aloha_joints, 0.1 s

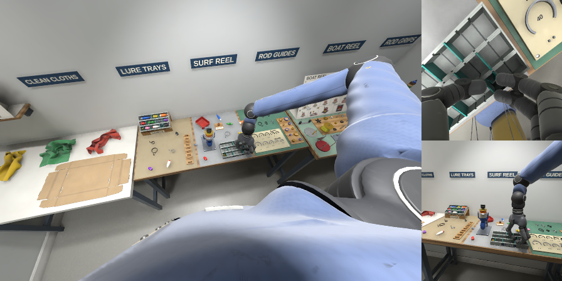R joints 80 53 -124 108 -56 -17 -82, 561 -392 34, -6 -6 -100, -72 -69 8, 12, tips 0 -19 159, 15 15 160, -15 15 161. Torso joints 915. Head -15 56. Camera 125 -27 937, 54 -14 -83, -26 -97 0
[1.400, 0.929, -2.162, 1.879, -0.980, -0.293, -1.431, 0.08, 0.000, -0.019, 0.159, 0.015, 0.015, 0.160, -0.015, 0.015, 0.161, 0.915, -0.263, 0.979]

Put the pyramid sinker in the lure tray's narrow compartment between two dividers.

[1.409, 0.933, -2.159, 1.890, -0.991, -0.292, -1.423, 0.21, 0.000, -0.030, 0.159, 0.015, 0.027, 0.160, -0.015, 0.028, 0.161, 0.916, -0.261, 0.979]
